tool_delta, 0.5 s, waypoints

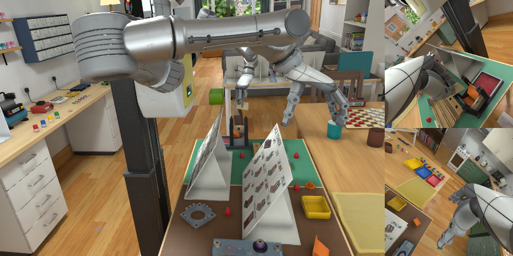R 263 279 628, 0 100 0, 100 0 -9, 104, tips 9 -10 133, 25 112 135, 6 113 135, -11 113 131. L 223 513 1462, -2 100 -5, 50 6 87, 0, tips 17 -42 134, 26 -57 135, 7 -58 135, -11 -46 60. Base. Camera 769, -3 40 91, 100 8 0

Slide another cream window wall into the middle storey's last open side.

R500500500t500500500m500500500 L500436528500497463500t498488496i498506498m499505498r500501501 B500500500
